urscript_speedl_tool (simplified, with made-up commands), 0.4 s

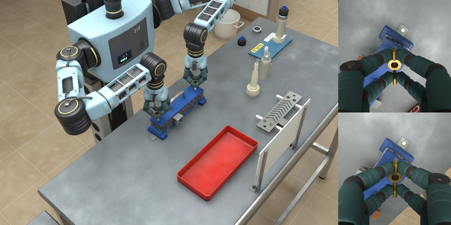R -90 1045 1021, 0 100 0, -99 0 11, 0, tips 18 -7 130, 19 10 131, -19 8 130, -19 -8 130. L 57 1044 1186, 0 100 0, 99 0 -16, 0, tips 18 7 130, 19 -9 131, -19 -8 130, -19 9 130. Base. Camera 1162, -3 72 70, 100 5 0

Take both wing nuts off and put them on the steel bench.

right: speedl(in_tool([0.020, 0.019, -0.037, 0.00, -0.01, 0.15]), a=5)
right: rq_move(255)
right: set_thumb([0.000, 0.000, 0.000])
right: set_index([0.000, 0.000, 0.000])
right: set_middle([0.000, 0.000, 0.000])
right: set_ring([0.000, 0.000, 0.000])
left: speedl(in_tool([0.022, 0.017, -0.039, 0.00, 0.00, 0.16]), a=5)
left: rq_move(255)
left: set_thumb([0.000, 0.000, 0.000])
left: set_index([0.000, 0.000, 0.000])
left: set_middle([0.000, 0.000, 0.000])
left: set_ring([0.000, 0.000, 0.000])
set_base([0.000, 0.000, 0.000])
